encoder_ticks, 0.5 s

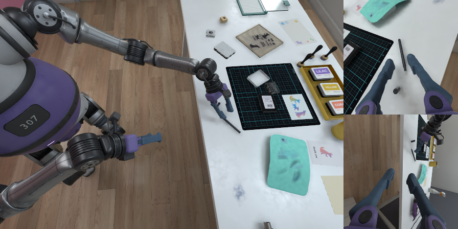R joints 58 -8 -60 78 -132 61 -60, 515 227 170, 28 71 -64, 66 34 67, 32. L joints 28 39 1 69 -128 58 -24, 644 537 53, 73 -9 -68, -12 -99 0, 32. Torso joints 179. Camera 669 141 706, -27 33 -91, 76 65 0
2705,1958,1369,2931,547,2747,1360,32,2365,2492,2058,2835,591,2704,1773,32,179

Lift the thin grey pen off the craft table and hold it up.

2703,1960,1369,2934,547,2747,1361,32,2378,2470,2039,2782,584,2665,1751,22,178
